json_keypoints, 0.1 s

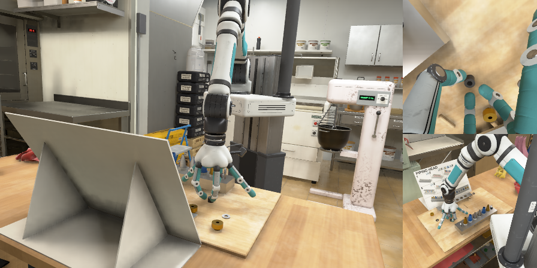R 418 422 36, 0 0 -100, 82 57 0, 29, tips 0 -22 146, 112 -36 130, 13 18 146, -13 18 146, -110 -36 132. Base. Camera 830 1071 361, -48 -85 -19, -87 48 6
{"arm": {"points": [417.8, 422.3, 155.5, 398.0, 408.6, 35.5, 438.0, 436.1, 35.6], "thumb": [0.0, -22.5, 146.2], "index": [111.6, -36.0, 130.5], "middle": [13.4, 18.0, 146.0], "ring": [-12.9, 17.7, 146.0], "little": [-109.6, -35.5, 132.2]}, "base": [0.0, 0.0, 0.000]}

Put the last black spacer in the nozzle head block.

{"arm": {"points": [418.2, 421.8, 148.0, 399.4, 409.0, 27.9, 437.5, 435.1, 28.1], "thumb": [0.0, -20.0, 147.2], "index": [112.6, -36.4, 129.6], "middle": [12.4, 16.5, 147.0], "ring": [-12.0, 16.2, 146.5], "little": [-113.4, -36.9, 128.4]}, "base": [-0.1, 0.0, 0.000]}
